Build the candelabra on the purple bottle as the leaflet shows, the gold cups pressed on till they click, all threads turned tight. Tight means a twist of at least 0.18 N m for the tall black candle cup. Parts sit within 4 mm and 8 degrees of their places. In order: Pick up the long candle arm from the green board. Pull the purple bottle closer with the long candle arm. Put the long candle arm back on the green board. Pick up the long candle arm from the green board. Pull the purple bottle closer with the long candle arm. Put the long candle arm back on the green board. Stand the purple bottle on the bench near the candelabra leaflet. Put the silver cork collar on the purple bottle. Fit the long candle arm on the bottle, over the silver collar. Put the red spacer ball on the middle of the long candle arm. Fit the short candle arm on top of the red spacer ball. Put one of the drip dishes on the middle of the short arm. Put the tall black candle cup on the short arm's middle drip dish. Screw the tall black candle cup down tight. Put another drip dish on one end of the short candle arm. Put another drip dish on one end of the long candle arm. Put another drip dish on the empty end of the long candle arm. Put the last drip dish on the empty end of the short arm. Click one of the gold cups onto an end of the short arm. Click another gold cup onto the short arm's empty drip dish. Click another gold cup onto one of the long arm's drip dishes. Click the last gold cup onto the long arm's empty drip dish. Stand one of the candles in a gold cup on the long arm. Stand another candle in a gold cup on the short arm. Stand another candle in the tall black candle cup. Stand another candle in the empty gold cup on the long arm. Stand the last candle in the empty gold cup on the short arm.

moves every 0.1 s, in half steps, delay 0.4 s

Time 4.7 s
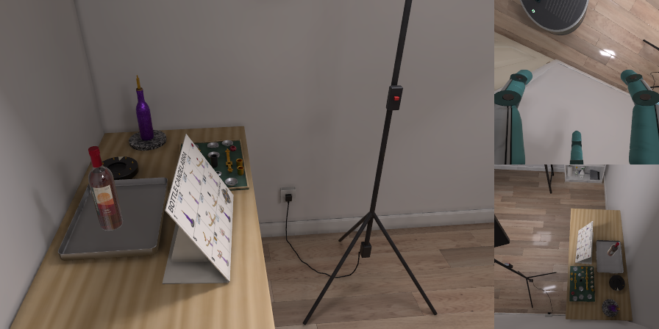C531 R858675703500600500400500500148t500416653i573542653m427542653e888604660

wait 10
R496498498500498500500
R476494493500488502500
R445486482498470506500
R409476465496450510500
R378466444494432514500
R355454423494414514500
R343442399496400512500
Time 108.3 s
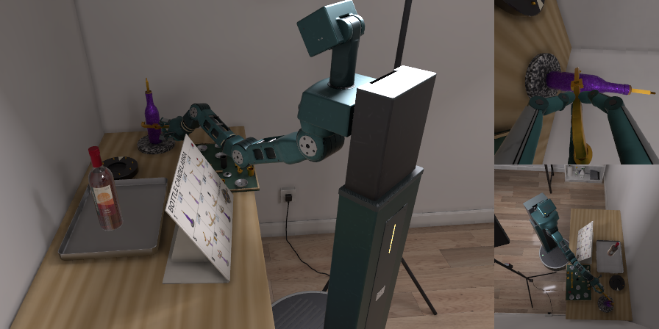C531 R413688637432526569518415550007t500488652i511506652m491505652e499677561

R499500499500506497500t499523486i473487480m521486484
R500500500500506497500t499523486i473487480m521486484
R500500500501506499500t499523486i473487480m521486484
R500498500500504500500t499523486i473487481m521486484
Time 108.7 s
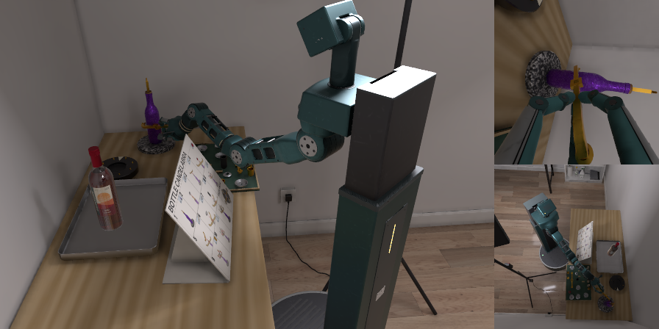C531 R413688638436527572518415549007t500488652i511506652m490506652e498676560

Rt499523486i473487481m521486484
R501498501500502500500t499523486i473487480m521486484
Rt499523486i473487480m521486484
Rt499523486i473487480m521486484
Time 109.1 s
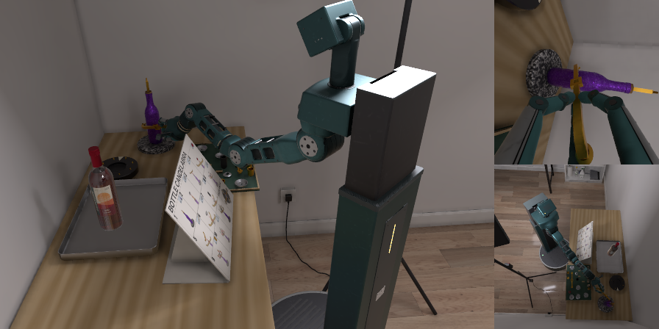C531 R413688637438528574519414548007t500488652i511506652m490506652e497675559

Rt499523486i473487481m521486484
R503500500t499523486i472487481m521486484
R504500499t499523486i472487481m521486484
R506502497t499523486i472488481m521486484
R506504497t499523486i472488480m521486484
R504506499499504499500t499523486i472488480m521486484
R504508499t499523486i472488481m522486484
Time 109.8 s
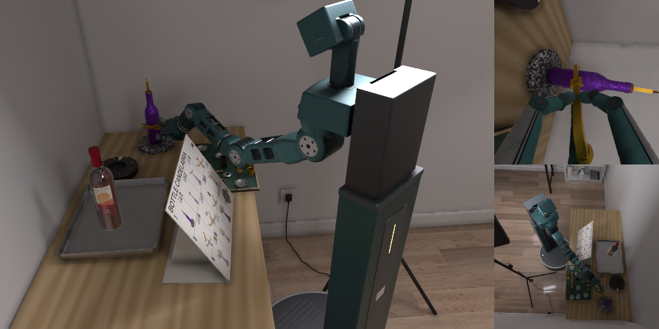C531 R413688637439528574519415548007t500488652i511506652m490506652e497675559

R504510499499504499500t499523486i472488481m522486484
R504512499496504498500t499523486i472488481m522486484
R503508500t499523486i472488481m522486484
Rt499523486i472488481m522486484
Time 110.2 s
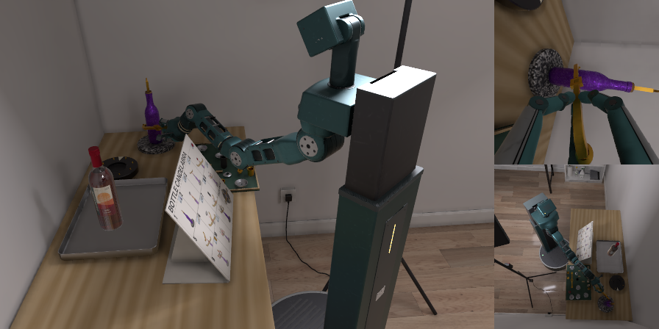C531 R413689637439529574519415549007t500488652i511506652m490506652e497677559

Rt499523486i472488481m522485484
R501500501t499523486i472488481m522485484
Rt499523486i472488481m522485484
Rt499523486i472488481m522485484
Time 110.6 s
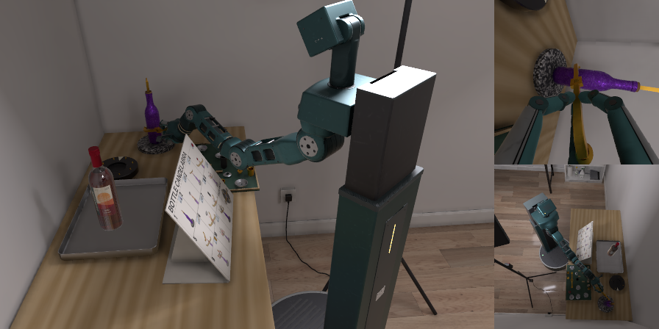C531 R414691636440531574519416550007t500488652i511506652m490506652e497677558

Rt499523486i472488481m522485484
Rt499523486i472488481m522485484
R501498501t499523486i472488481m522485483
R503498503503502503500t499523486i472488481m522485483
R504496504504500504500t499523486i473488481m522485483
R505496506504500504500t499523486i473488481m522485483
R504494507504500504500t499523486i473488481m522485483
R503494506t499523486i472488481m522485483
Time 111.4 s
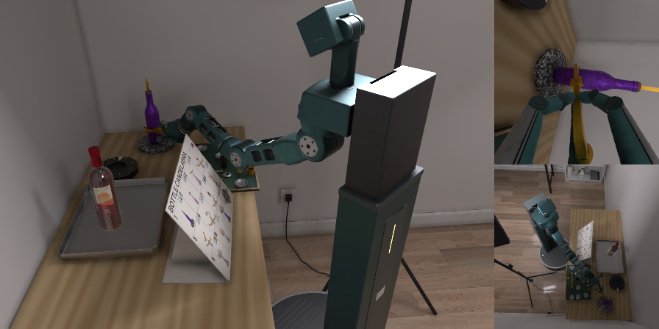C531 R414691636440531574519416551007t500488652i511506652m490506652e497677558

R503494506504500504500t499523486i472488481m522485483
R503494506504500504500t499523486i472488481m522485483
R504496504504500504500t499523486i472488480m522485483
R501494504506500503500t499523486i472488480m522485483
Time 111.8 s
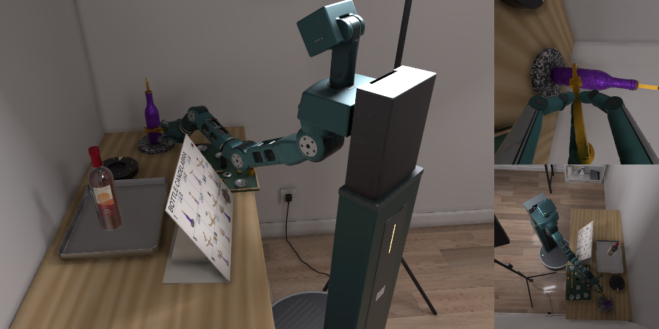C531 R414690637438528574521415549007t500488652i511506652m491505652e499679559

R501496504506500503500t499523486i472488480m522485483
R503496503504502504500t499522486i472488480m522485482
Rt499522486i472488480m522485482
R501498501503506503500t499522487i472488481m522485483
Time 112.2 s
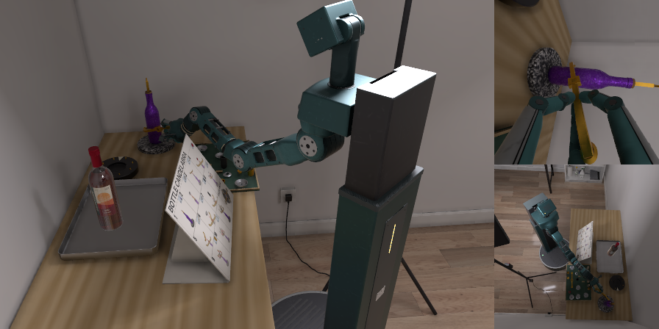C531 R415689638437525574522415548007t500488652i511506652m490506652e500680559

R501500501503506500500t499522487i472488481m522485483
R500500500503506500500t499522487i472488480m522485483
R500500500501508499500t499522487i472488480m522485483
R500500500501508499500t498522487i472488480m522485482
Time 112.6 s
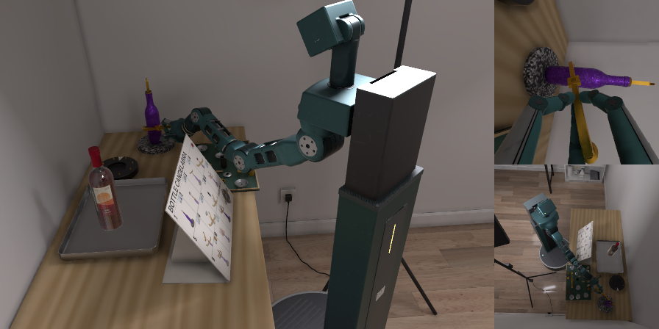C531 R415689638436522574524414546007t500488652i511506652m490505652e500681559

R501500501503508500500t498522487i472488480m522486483
R503500503503508500500t498522487i472488480m522486483
R501500501501508499500t498522487i471488480m521486484
R501500501501508499500t498522487i471488480m521486484
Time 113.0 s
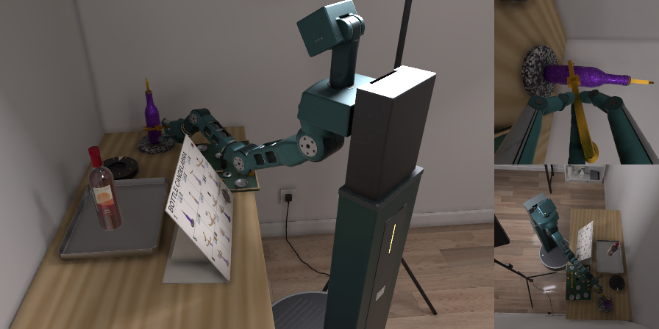C531 R415689638439521576526414544008t500488652i511507652m491505652e500681558

R501500501501508499500t498522487i471489480m521486484
R500500500501508499500t498522488i471489480m521486484
R499498501503508500500t498521488i471489480m522486484
R500500500t498521488i471489480m522485483
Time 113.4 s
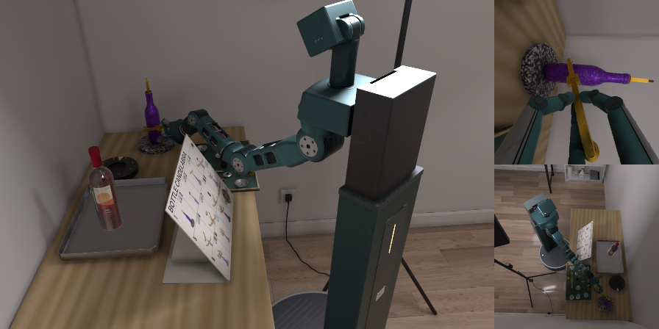C531 R415689638442520579528414542008t500488652i511507652m490506652e499682557

R500500500501504499500t498521488i471489480m524485481
Rt498521488i471489480m524485481
Rt498521488i471489480m523485482
R501500501t498521488i471489480m523485482
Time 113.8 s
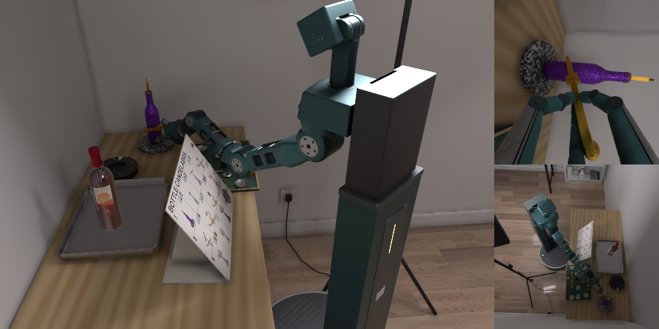C531 R415689638445519581529413540008t500488651i511506652m490506653e498682556

Rt498521488i471489480m523485482
Rt498521488i471489480m523485482
Rt498521488i471489480m523485481
R507500499t498521488i471489480m523485481
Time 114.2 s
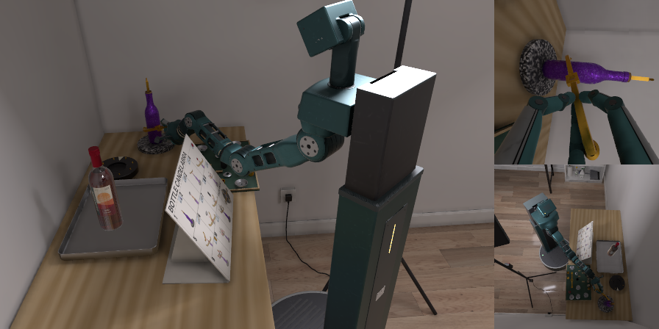C531 R415689638446519582529413539008t500488651i511506652m490506653e498681555

R513500496t498521489i471490480m523485482
R517500495t498521488i471490480m523485482
R517498492t498520488i471490480m523486482
R517500492t498520488i471490480m523485482
R516498493t498520489i472490481m523485482
R510498496t498520489i472491481m524485481
R504500499t498518490i476493484m525484480
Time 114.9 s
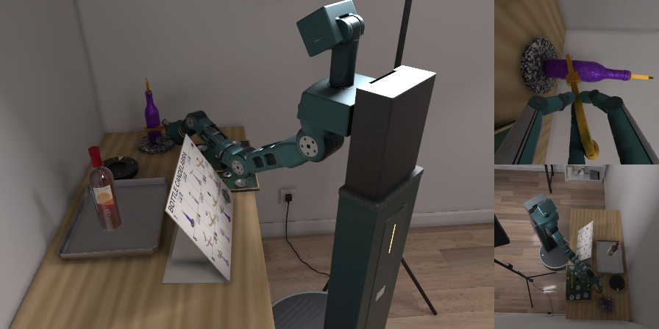C531 R417689638446519582529413539008t500488652i511506652m490506653e499683555

Rt498518490i476494484m526483480
Rt498518490i476494485m526483480
Rt498518490i476494485m526483480
R500500500500496500500t498518491i476495486m526483480
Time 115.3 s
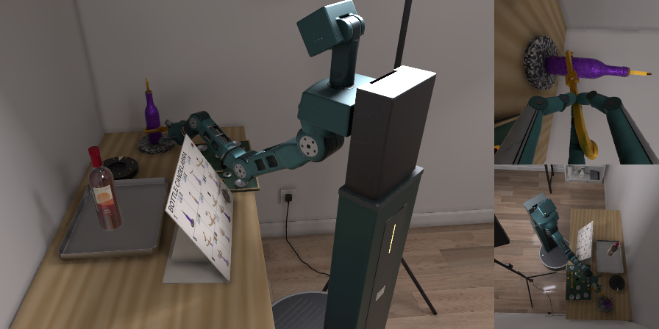C531 R419689636446519582529413539006t500490651i508505650m487507654e501686554

R499500501499490499500t498518491i477495486m526483480
R499502501499484499500t498517491i477495486m526483480
R497500503500482497500t497517490i477496486m527483479
R499502501500480497500t497517490i477496486m528482477
R497498500500478500500t497517491i477496487m528481477
